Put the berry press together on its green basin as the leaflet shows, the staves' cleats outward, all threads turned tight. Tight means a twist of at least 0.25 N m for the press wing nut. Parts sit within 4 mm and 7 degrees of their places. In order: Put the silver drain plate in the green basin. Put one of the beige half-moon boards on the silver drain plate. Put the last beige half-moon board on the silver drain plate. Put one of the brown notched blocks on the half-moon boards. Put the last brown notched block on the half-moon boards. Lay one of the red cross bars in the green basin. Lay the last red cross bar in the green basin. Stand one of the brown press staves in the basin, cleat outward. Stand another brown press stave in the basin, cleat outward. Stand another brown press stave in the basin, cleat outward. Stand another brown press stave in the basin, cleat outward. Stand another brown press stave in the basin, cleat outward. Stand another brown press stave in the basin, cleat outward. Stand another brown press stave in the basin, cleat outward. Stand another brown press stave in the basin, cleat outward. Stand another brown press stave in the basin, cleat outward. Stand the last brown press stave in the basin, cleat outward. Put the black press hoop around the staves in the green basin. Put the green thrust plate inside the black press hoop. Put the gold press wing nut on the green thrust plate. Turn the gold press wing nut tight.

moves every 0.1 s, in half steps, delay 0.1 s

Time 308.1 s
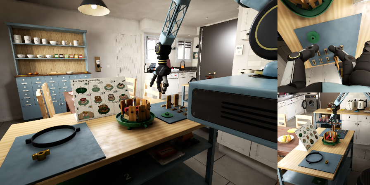C512 R544546494498600505470495595031t500472675i530624657m500526678r470624657e569394412

R595512602500478500500
R597516603500478500500
R594518600502480501500
R582518589502482501500e561560548
R570516573503486499500e549554540
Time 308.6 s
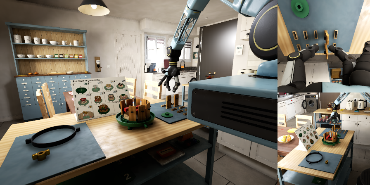C512 R568550520497600504453496588031t500472675i530624657m500526678r470624657e586407427

R549512553501490498500
R530510534501494498500
R517508518
R510510512502498501500
R505514507
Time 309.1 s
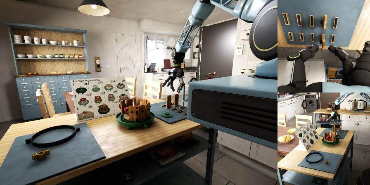C512 R579553530498600503447496585031t500472675i530624657m500526678r470624657e594417434

R503516504
R502512501
hold
hold
hold
hold
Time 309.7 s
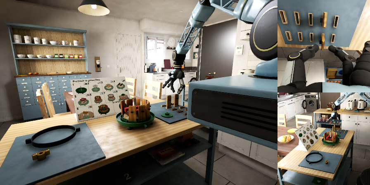C512 R579556531497600504446495584031t500472675i530624657m500526678r470624657e595420435

R503514499500502500500t500502500m500498500
R505530498t500504500m500496500
R505538498500502500500
R503536499500502500500t500504500m500496500
R500528500t500504500m500496500
R500520500t500504500m500496500
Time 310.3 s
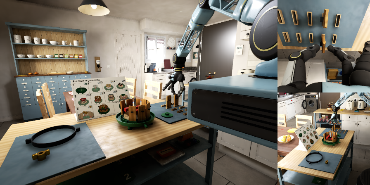C512 R580562531497600504448495585023t500476675i530624657m500522678r470624657e595423437

R500510500t500504500m500496500
Rt500504500m500496500
Rt500504500m500496500
Rt500504500m500496500
Rt500504500m500496500
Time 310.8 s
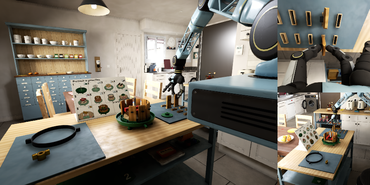C512 R580565531497600504448495585012t500481675i530624657m500516678r470624657e594425438

Rt500504500m500496500
Rt500499500m500499500
R500498500t500510496i500497503m500483492r500497503
R500490500t500521489i500493506m500466481r500493506
R500480500t500530484i500493506m500457472
R501472498t500528484i500492506m500459473r500492506
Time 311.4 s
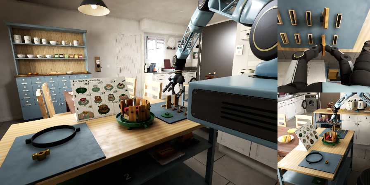C512 R580564531497600504448495585004t500484675i530622659m500512677r470622659e594424438

R501468498500502500500t500529484i500492506m500459473r500492506
R500460500500504500500t500528485i500492506r500492506
R499448502500508500500i500492505m500458473r500492505
R499420502500514500500i500492505r500492505
R498394499500522500500i500493504r500492505
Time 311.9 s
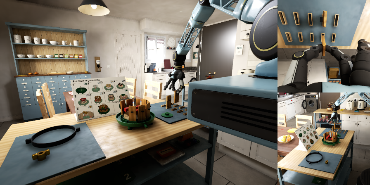C512 R580555531497600504450495587003t500485674i530610669m500512677r470610669e594419435

R491372491500526500500i500492504r500492505
R477368479500528500500
R450384458500530500500i500494503
R423414432498530499500i500494503r500499500
R400452415498528499500
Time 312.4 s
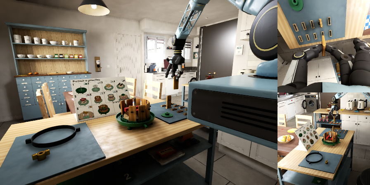C512 R576526527498600506471494596003t500485674i530599674m500512677r470600675e589401422

R391482406498528499500
R390498403500530500500r500497501e444454443
R391500403500530500500
R389498403500528500500
R389500403497528501500r500497501
